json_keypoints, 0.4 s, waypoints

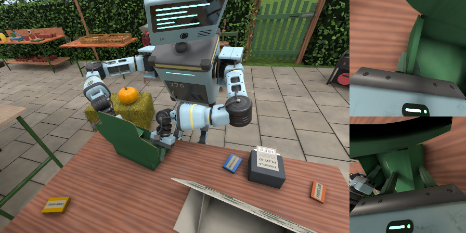R 530 -183 72, 14 49 -86, -2 -87 -50, 59. L 542 32 24, 44 -4 -90, -9 -100 1, 9. Base. Camera 941 347 657, -70 -37 -62, -41 91 -9
{"right": {"points": [512.9, -241.6, 174.8, 530.8, -148.4, 91.3, 528.9, -217.2, 51.8]}, "left": {"points": [489.7, 37.0, 131.3, 541.2, 17.5, 23.7, 543.7, 46.3, 23.6]}, "base": [0.0, 0.0, 0.000]}

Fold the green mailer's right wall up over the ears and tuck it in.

{"right": {"points": [504.7, -223.6, 171.2, 529.8, -143.3, 77.0, 529.0, -216.6, 47.4]}, "left": {"points": [487.9, 39.6, 125.2, 542.3, 21.7, 19.2, 544.2, 43.5, 18.7]}, "base": [-0.8, 0.2, 0.000]}
